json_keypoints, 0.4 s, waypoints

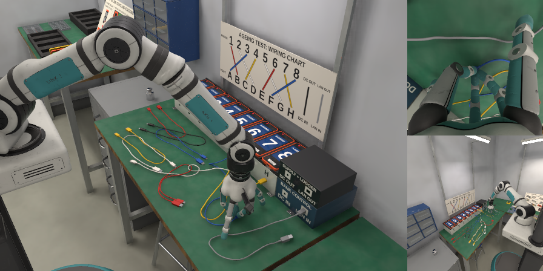R 571 -317 25, 0 0 -100, -27 96 0, 2, tips 0 -8 144, 100 -32 140, 7 7 145, -6 8 145, -89 -29 145. Base. Camera 75 -950 861, 42 71 -57, 85 -52 -1
{"arm": {"points": [570.9, -317.2, 144.7, 573.5, -328.1, 24.7, 567.6, -306.8, 24.7], "thumb": [0.0, -7.7, 143.8], "index": [99.9, -32.1, 140.1], "middle": [6.5, 6.8, 144.7], "ring": [-5.9, 8.0, 144.9], "little": [-88.9, -29.3, 145.3]}, "base": [0.0, 0.0, 0.000]}

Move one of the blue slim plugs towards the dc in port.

{"arm": {"points": [588.2, -302.7, 134.8, 592.3, -311.9, 14.8, 585.3, -293.2, 14.8], "thumb": [0.0, 0.3, 138.8], "index": [98.9, -32.1, 140.1], "middle": [0.5, 0.8, 139.7], "ring": [-0.9, 1.0, 139.9], "little": [-88.6, -29.3, 145.5]}}
